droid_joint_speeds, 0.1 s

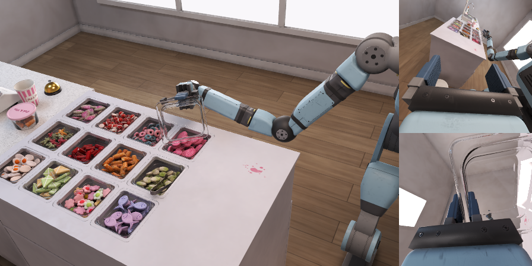R joints 15 34 81 72 -77 97 29, 328 -869 167, 89 30 34, 27 24 -93, 15. L joints 41 33 -29 106 -67 57 -32, 582 123 272, 6 -100 -7, -97 -8 25, 94. Torso joints 302. Camera 1268 -170 966, -64 -43 -63, -50 86 -8

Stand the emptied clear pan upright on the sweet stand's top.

[-0.15, -0.04, -0.22, 0.48, -0.35, -0.22, 0.08, 1.00, 0.01, -0.01, -0.02, 0.00, -0.02, -0.01, 0.01, 0.00, 0.000]
